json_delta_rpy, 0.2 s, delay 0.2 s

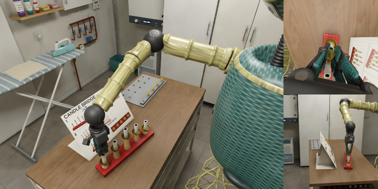R 623 309 166, 0 0 -100, 93 -37 0, 15. Base. Camera 142 716 947, 42 -69 -60, -86 -51 -1

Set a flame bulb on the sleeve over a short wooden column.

{"arm": {"position": {"x": 0.1, "y": -0.1, "z": -5.2}, "rotation": {"roll": 0.0, "pitch": 0.0, "yaw": -4.0}, "grip": 0.00}}
